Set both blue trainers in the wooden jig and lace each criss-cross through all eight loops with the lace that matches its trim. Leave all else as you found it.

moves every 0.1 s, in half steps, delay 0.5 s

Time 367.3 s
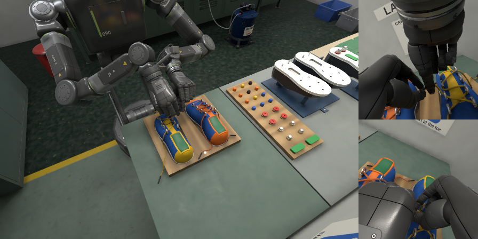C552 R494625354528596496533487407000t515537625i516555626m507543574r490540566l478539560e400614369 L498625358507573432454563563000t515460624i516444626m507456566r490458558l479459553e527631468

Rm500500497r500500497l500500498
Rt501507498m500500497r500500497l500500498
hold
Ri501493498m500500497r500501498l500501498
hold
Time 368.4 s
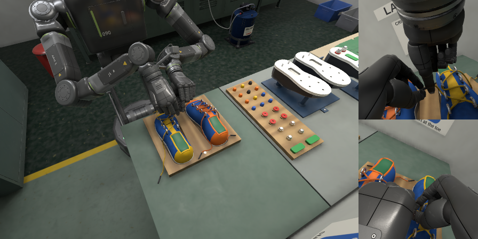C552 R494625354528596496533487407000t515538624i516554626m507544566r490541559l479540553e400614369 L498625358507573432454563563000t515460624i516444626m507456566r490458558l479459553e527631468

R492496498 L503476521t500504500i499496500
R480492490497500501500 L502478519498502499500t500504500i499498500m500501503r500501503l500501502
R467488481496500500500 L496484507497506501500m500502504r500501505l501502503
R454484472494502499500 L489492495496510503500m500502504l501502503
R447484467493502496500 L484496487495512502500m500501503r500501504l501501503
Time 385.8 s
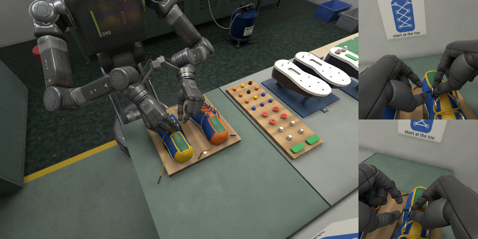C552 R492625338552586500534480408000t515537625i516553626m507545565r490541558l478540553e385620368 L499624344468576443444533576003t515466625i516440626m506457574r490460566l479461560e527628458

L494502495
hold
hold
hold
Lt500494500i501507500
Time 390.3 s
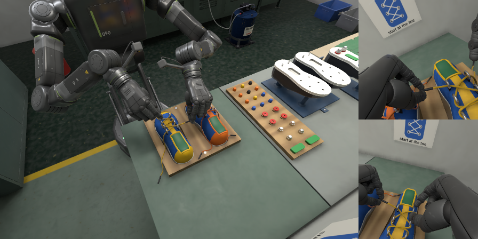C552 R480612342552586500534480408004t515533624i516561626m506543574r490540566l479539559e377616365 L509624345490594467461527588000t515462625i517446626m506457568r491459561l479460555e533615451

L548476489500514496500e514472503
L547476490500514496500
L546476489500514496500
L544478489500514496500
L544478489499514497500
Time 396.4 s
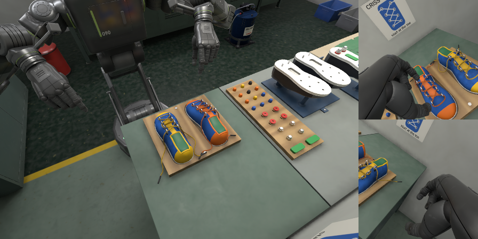C552 R424597341527596499561482423032t515514625i515579626m506543574r490540566l479539559e330598368 L513598384485596479476517595032t515486624i515421626m506457574r490459566l479461560e549596477

hold
L502498501
hold
hold
hold
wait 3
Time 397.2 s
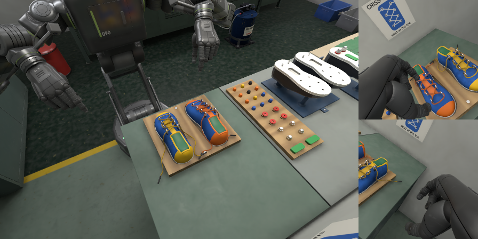C552 R423597341527596500561483423032t515514625i515579626m506543574r490540566l479539559e330598368 L513597385484596479476517596032t515486624i515421626m506457574r490459566l479461560e549595478

hold
hold
hold
hold
hold
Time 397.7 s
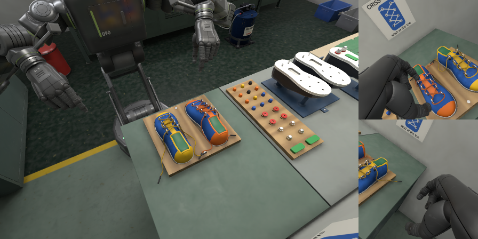C552 R424597341527596500561483423032t515514625i515579626m506543574r490540566l479539559e330598368 L514597385484596479476517596032t515486624i515421626m506457574r490459566l479461560e549595478

hold
hold
hold
hold
hold
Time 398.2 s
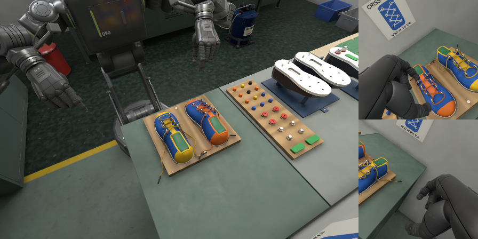C552 R424597341527596500561483423032t515514625i515579626m506543574r490540566l479539559e330598368 L514597385484596479476517596032t515486624i515421626m506457574r490459566l479461560e549595478

done
